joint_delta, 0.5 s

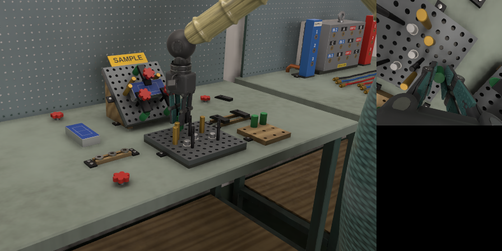R joints 138 -14 35 86 -18 -53 112, 721 204 69, 1 -1 -100, 91 42 0, 20. Torso joints 486. Base. Camera -300 753 489, 81 -46 -36, -48 -88 3

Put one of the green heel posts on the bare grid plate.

R495497496501500508500480
